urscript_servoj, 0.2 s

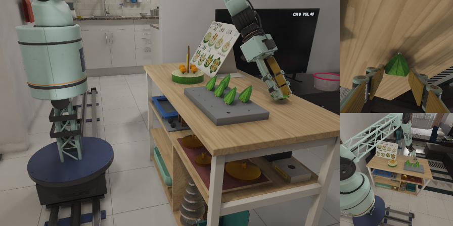R joints 28 65 82 -89 22 120, 917 -610 786, 27 -56 -79, 91 42 1, 60. Torso joints 165. Camera 218 -1436 1119, 25 88 -40, 96 -27 0
servoj([0.4866, 1.1403, 1.4308, -1.5565, 0.3783, 2.1018])
rq_move(168)
set_torso([0.165])

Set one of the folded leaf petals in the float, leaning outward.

servoj([0.4746, 1.0795, 1.4748, -1.4401, 0.3837, 2.0233])
rq_move(182)
